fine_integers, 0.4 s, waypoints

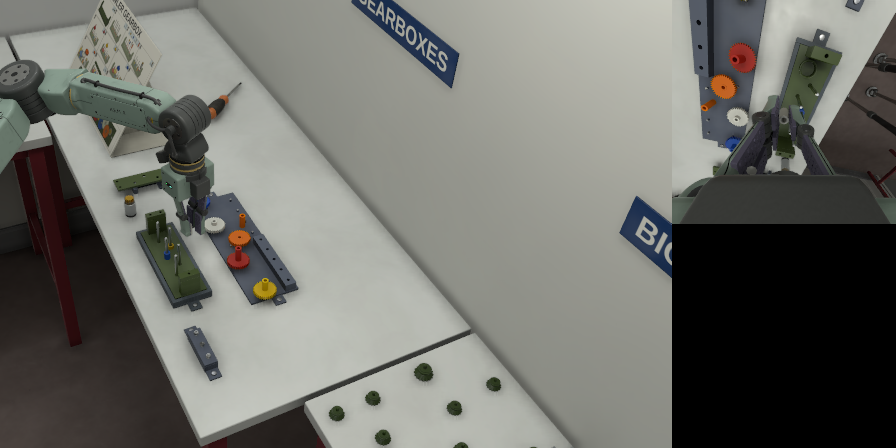R 635 -205 916, 1 0 -100, -99 12 -1, 12. Base. Camera -121 -1043 1921, 63 41 -66, 61 -78 9
63538,-20538,91619,-20796,23467,-61,1177,0,0,0

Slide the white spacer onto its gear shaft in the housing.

60861,-20193,90721,-19581,24551,57,901,-68,-7,0
